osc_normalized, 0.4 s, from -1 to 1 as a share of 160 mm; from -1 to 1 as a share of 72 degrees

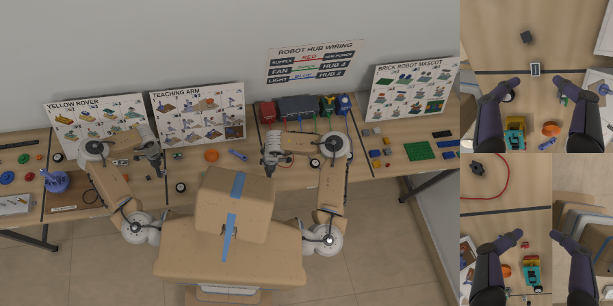R 362 -138 125, 0 -1 -100, -100 -7 0, 45, tips 0 -31 146, 0 31 146. L 378 344 73, 1 0 -100, 97 22 0, 55, tips 0 36 146, 0 -36 147. Base. Camera -168 -1 1437, 42 2 -91, 6 -100 1

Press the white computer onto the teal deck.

[0.000, 0.000, 0.000, 0.000, 0.000, 0.000, 0.28, 0.000, 0.000, 0.000, 0.000, 0.000, 0.000, -0.003, 0.001, -0.226, 0.003, 0.004, 0.010, 0.41, 0.000, -0.058, -0.012, 0.000, 0.077, -0.015, 0.000, 0.000, 0.000]
